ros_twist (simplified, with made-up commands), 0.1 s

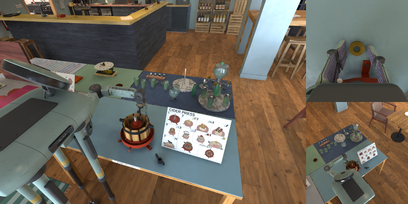R 604 -249 23, 0 0 -100, 8 -100 0, 50. Base. Camera -281 -662 952, 74 26 -62, 31 -95 -4

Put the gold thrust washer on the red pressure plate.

twist: {linear: {x: 0.000, y: 0.000, z: 0.000}, angular: {x: 0.00, y: 0.00, z: 0.00}}
gripper: {position: 0.050}
cmd_vel: {linear: {x: 0.000, y: 0.000}, angular: {z: 0.00}}
